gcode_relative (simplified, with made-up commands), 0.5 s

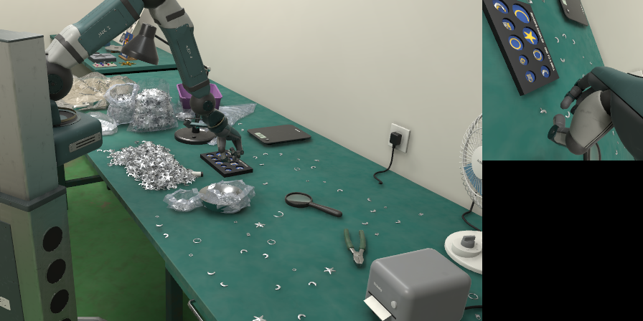R 499 -299 71, -12 -24 -96, 97 -23 -6, 4, tips 18 33 107, 18 61 108, 6 43 74. Base. Camera -850 -986 715, 83 40 -39, 45 -89 5

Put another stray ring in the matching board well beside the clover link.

G91 G1 X-80.7 Y-71.9 Z14.8 A3.5 B-3.1 C-18.7 S16.2
M100 (thumb) -1.0 -7.9 -0.1
M100 (index) -0.7 8.5 0.1
